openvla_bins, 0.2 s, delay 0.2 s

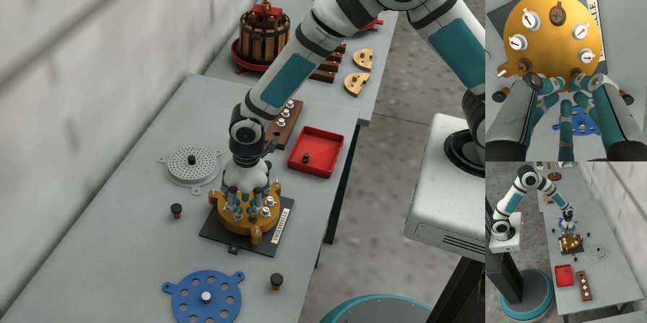R 6 102 1185, -2 72 70, -4 69 -72, 24, tips 0 -20 146, 18 -6 146, 12 15 146, -12 17 146, -18 -6 146. Base. Camera 1010, 2 -72 -69

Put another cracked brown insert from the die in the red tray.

129 137 136 128 130 130 29 128 127 130 130 127 131 129 130 131 127 129 131 126 128 131 128 128 128
